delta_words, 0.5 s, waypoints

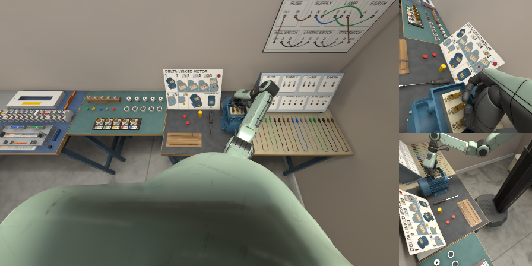R 248 725 588, 2 100 -2, -61 3 79, 0, tips 14 46 129, 30 66 131, 8 53 91, -14 49 81. Base. Camera 914, 0 88 48, 100 0 0

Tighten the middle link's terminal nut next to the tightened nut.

R right 1 down 2 tipaway 0t509499499i495500498m500500500r500500499 B500500500
